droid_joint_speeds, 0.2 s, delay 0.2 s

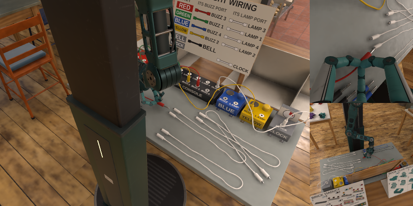R joints -69 -23 95 -37 -69 -144, 200 36 30, 6 -55 -83, -81 -51 28, 1, tips 0 -10 136, 5 3 133, -9 5 136. Torso joints 808. Base. Camera -417 -411 781, 57 43 -70, 60 -80 1

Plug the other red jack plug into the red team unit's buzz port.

[0.00, 0.03, 0.00, -0.03, -0.03, 0.05, 1.00, 0.000, 0.006, -0.004, -0.011, 0.000, -0.005, 0.005, -0.005, -0.004, 0.000, 0.000, 0.000, 0.00]
